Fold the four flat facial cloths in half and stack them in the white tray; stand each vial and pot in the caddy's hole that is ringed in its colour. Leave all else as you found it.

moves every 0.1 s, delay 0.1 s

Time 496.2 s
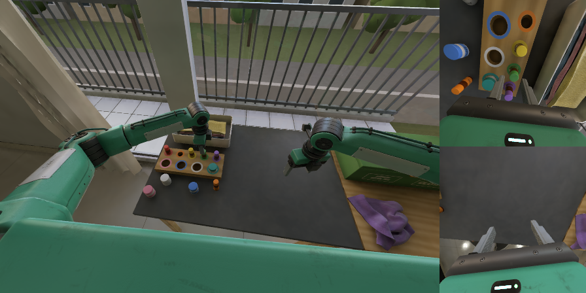C552 R575639327500600500599500514080e651575275 L481656369500600501509499600037e399600324 E505552

L509499477
L511499470
L513499465
L514499463
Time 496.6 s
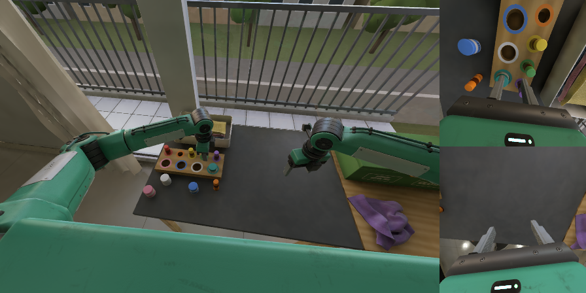C552 R575639327500600500599500514080e651575275 L486656358500600501509499600037e399602323 E505552

L515499462499500500505
L514499463
L514499463
L513499466500500500500
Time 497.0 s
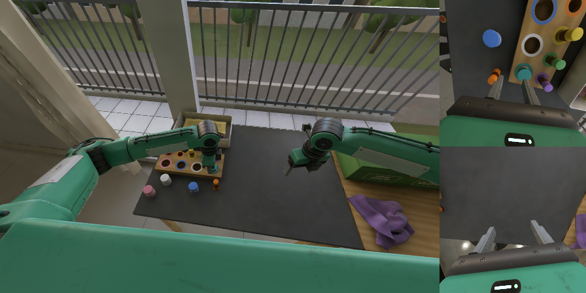C552 R575639327500600500599500514080e651575275 L492656342500600500509500600042e401606322 E505552

L511500471
L508505478
L506509484
L503510491
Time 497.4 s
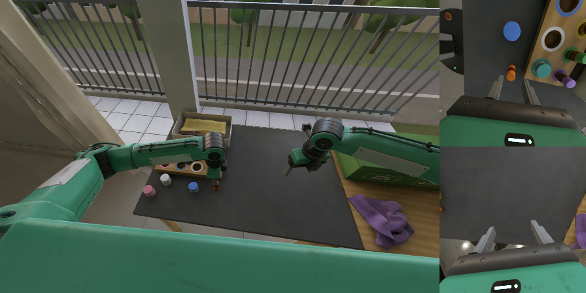C552 R575639327500600500599500514080e651575275 L497658331500600500509500600042e404610321 E505552

L500509496
L499505498
hold
hold
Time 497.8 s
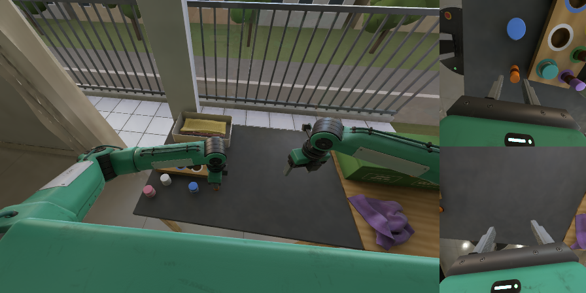C552 R575639327500600500599500514080e651575275 L497661329500600500509500600042e405612319 E505552

hold
L499504501
L499510503
L499513502
L499514501
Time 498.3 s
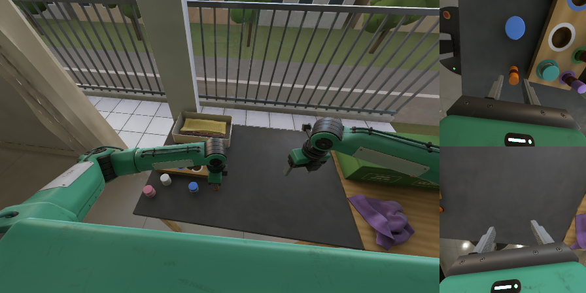C552 R575639327500600500599500514080e651575275 L497664330500600500509500600042e405613319 E505552

L499512500e500501499
L499508499
L499504499
hold
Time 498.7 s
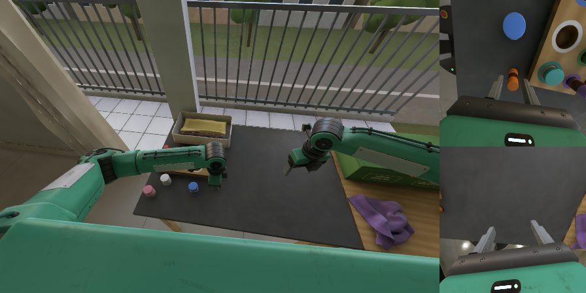C552 R575639327500600500599500514080e651575275 L497669330500600500509500600042e405613318 E505552

hold
L500499499500500500491
hold
L499499499500500500491
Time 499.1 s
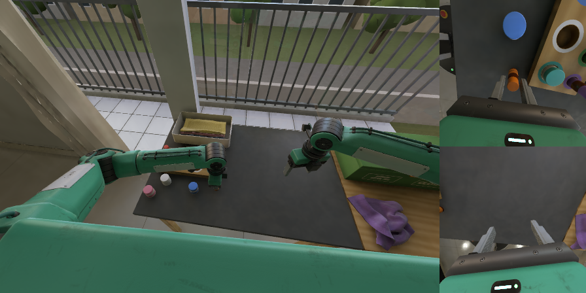C552 R575639327500600500599500514080e651575275 L497669330500600500509500600033e405614318 E505552

hold
L499499500500500500491
hold
hold
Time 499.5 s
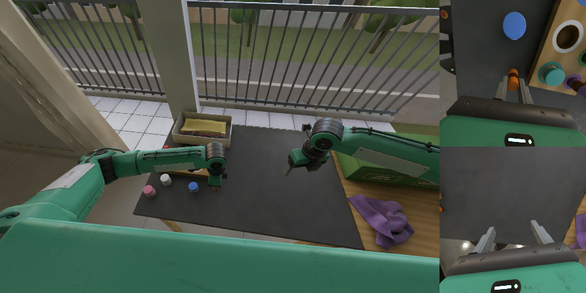C552 R575639327500600500599500514080e651575275 L497669331499600500509500600023e405614318 E505552

hold
L499496499500500500491
L499493499
L499490499
L499488499
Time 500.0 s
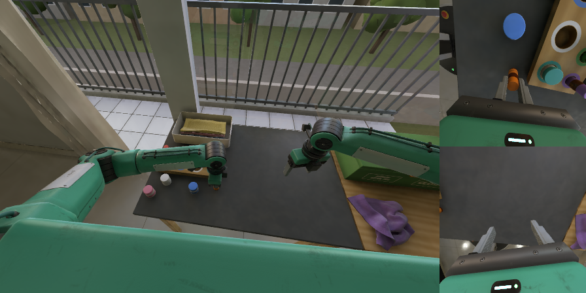C552 R575639327500600500599500514080e651575275 L497667330499600500509500600022e405613318 E505552

L499484499
L499481500
L498477500
L495477502
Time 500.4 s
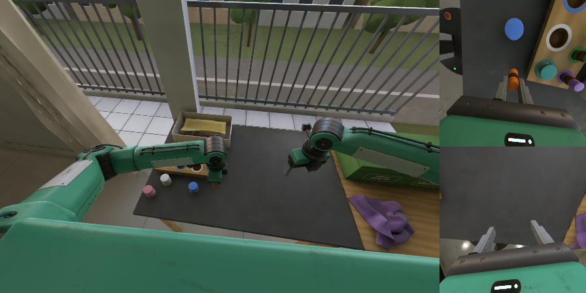C552 R575639327500600500599500514080e651575275 L497660330499600500509500600022e405611320 E505552

L487483508
L479490514
L474495516
L472498517
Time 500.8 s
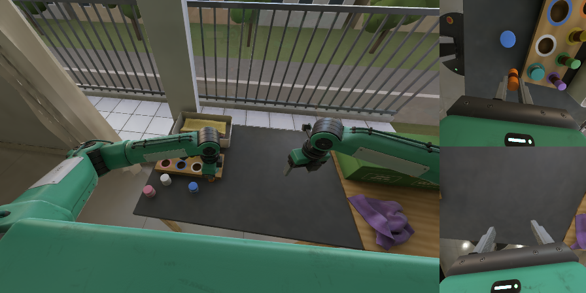C552 R575639327500600500599500514080e651575275 L491654335500600500509500600022e400607321 E505552

L472499517
L473499517501500500500
L474499517
L473499517
